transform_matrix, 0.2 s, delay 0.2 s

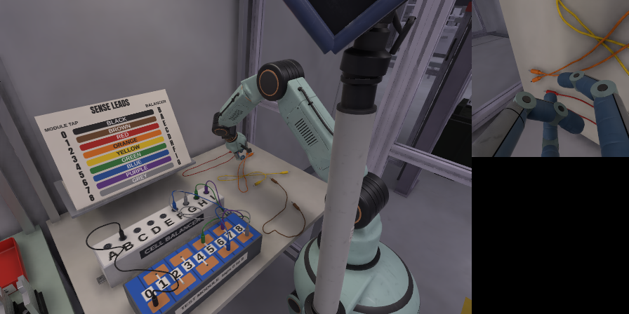R 545 -163 111, 8 -60 -80, 54 69 -47, 28, tips 0 28 103, 16 9 146, -16 9 146. Base. Camera -166 573 742, 61 -58 -54, -68 -73 3
matrix: -0.835 0.545 0.077 0.545 0.398 0.694 -0.599 -0.163 -0.380 -0.470 -0.797 0.111; gripper: 0.028; thumb: 0.000 0.028 0.103; index: 0.016 0.009 0.146; middle: -0.016 0.009 0.146
base: 0.000 0.000 0.000

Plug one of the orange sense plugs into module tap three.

matrix: -0.985 0.132 0.111 0.586 0.017 0.713 -0.701 -0.213 -0.171 -0.689 -0.704 0.085; thumb: 0.000 0.028 0.102
